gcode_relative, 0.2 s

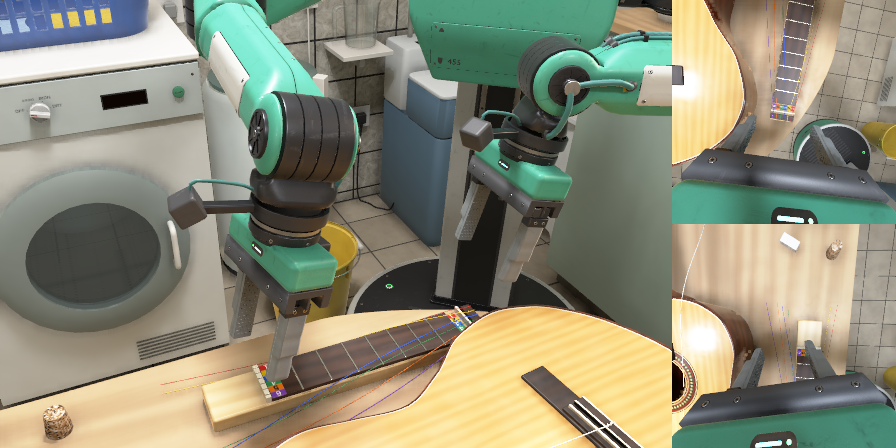R 816 -152 130, 22 -16 -96, -61 -79 -1, 60. L 589 37 129, 17 -20 -96, -77 -64 0, 80. Camera 1240 54 566, -80 -25 -54, -30 96 0

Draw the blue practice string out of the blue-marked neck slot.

T1 G91 G1 X0.3 Y0.6 Z10.6
T2 G91 G1 X0.3 Y0.3 Z10.7
